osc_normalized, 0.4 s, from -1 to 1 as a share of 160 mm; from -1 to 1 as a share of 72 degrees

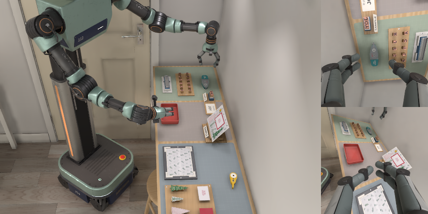R 584 12 998, 6 85 -53, 88 20 43, 4, tips 0 -11 145, 12 10 146, -12 10 146. L 519 541 967, 0 0 -100, -88 -47 0, 66, tips 0 42 145, 12 -41 146, -12 -41 146. Base. Camera 1245 -1026 2111, -42 62 -66, 82 57 1

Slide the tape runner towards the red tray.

[-0.001, -0.003, -0.218, 0.000, 0.000, 0.000, 0.93, 0.000, 0.000, 0.000, 0.000, 0.000, 0.000, 0.000, 0.000, 0.000, 0.004, -0.001, -0.218, 0.000, 0.000, 0.000, -0.04, 0.000, 0.000, 0.000, 0.000, 0.000, 0.000, 0.000, 0.000, 0.000, 0.000, 0.000, 0.000]
